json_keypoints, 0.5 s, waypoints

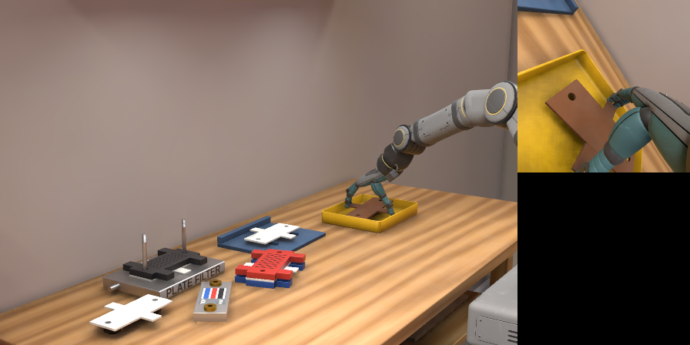R 610 -287 823, 1 -15 -99, 100 1 1, 81, tips 13 -21 98, 18 97 100, 3 97 101. Base. Camera -270 1398 1337, 57 -79 -22, -81 -58 0
{"arm": {"points": [608.2, -268.6, 942.0, 559.6, -287.0, 822.7, 660.2, -286.5, 824.1], "thumb": [13.2, -20.7, 97.9], "index": [18.1, 97.2, 99.6], "middle": [2.8, 97.0, 101.0]}, "base": [0.0, 0.0, 0.000]}

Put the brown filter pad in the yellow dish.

{"arm": {"points": [607.9, -268.7, 929.1, 559.4, -287.1, 809.8, 660.0, -286.5, 811.2], "thumb": [12.4, -19.1, 98.5], "index": [17.8, 89.8, 102.4], "middle": [2.7, 93.5, 101.9]}, "base": [0.0, 0.1, 0.000]}
